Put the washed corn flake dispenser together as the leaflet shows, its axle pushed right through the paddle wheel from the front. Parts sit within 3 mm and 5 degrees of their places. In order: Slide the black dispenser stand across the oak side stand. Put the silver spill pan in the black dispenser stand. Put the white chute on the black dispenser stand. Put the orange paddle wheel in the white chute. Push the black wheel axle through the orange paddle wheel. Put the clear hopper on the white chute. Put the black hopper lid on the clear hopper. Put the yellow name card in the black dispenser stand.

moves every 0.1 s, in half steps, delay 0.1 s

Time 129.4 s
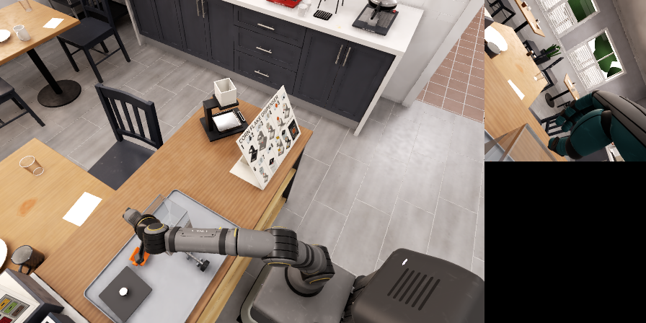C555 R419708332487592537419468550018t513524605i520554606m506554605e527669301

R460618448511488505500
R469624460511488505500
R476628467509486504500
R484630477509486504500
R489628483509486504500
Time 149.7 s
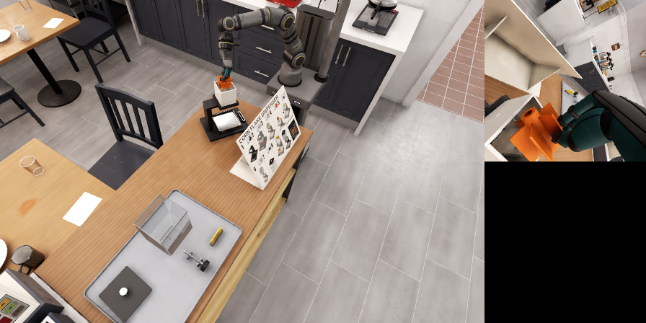C555 R484698506467594488532499405000t512533605i520543606m505546605e556663574

R498516499
R498510499
hold
hold
hold
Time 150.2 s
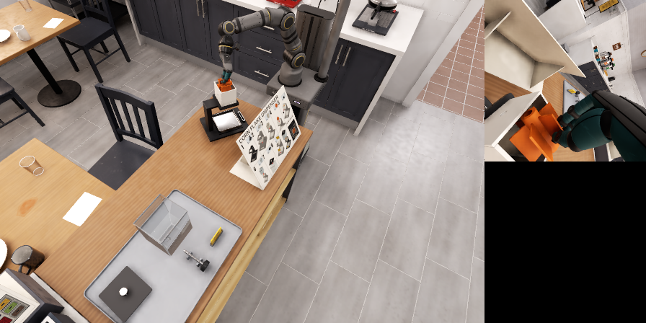C555 R484701506467594488532499405000t512533605i520543606m505546605e556663575

R500506500
R500514500498500499500
R500526500
R500534500
R500538500
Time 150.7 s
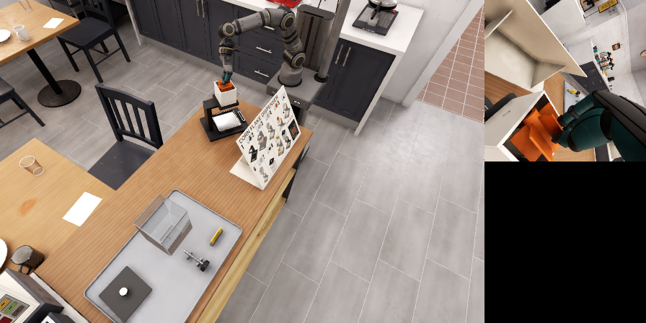C555 R484704506468594487532498405000t512533605i520543606m505546605e556663575

R500540500
R500536500
R500532500
R500524500
R500518500
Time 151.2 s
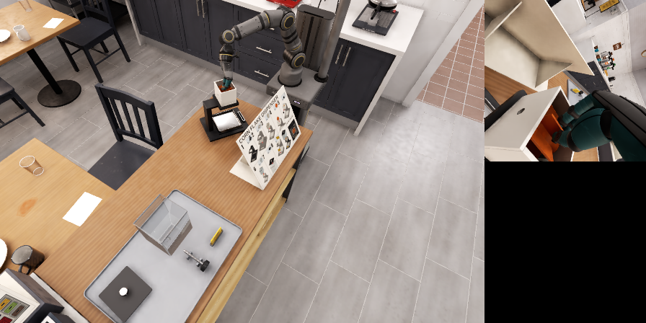C555 R484712506468594487532498405000t512533605i520543606m505546605e556663575

R500510500
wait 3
Rt501504499i499498499m500498499
Rt499500500i500499500m500499500
Rt500499500i500501500m500501500
Rt500498500i500502500m500502500
